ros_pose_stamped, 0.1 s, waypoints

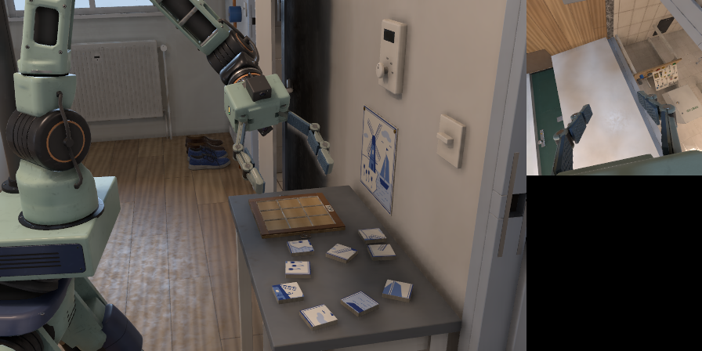R 436 -169 320, 30 -82 -49, 95 27 13, 99. Base. Camera 348 -938 631, 5 92 -38, 100 -6 -2
pose: {position: {x: 0.4358, y: -0.1690, z: 0.3197}, orientation: {x: 0.545, y: 0.668, z: -0.258, w: 0.436}}
gripper: {position: 0.0992}
base: {forward: 0.0000, left: 0.0000, turn_left: 0.000}

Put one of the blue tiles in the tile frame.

pose: {position: {x: 0.4445, y: -0.1519, z: 0.2744}, orientation: {x: 0.559, y: 0.697, z: -0.234, w: 0.384}}
gripper: {position: 0.0665}
base: {forward: -0.0003, left: 0.0005, turn_left: 0.000}
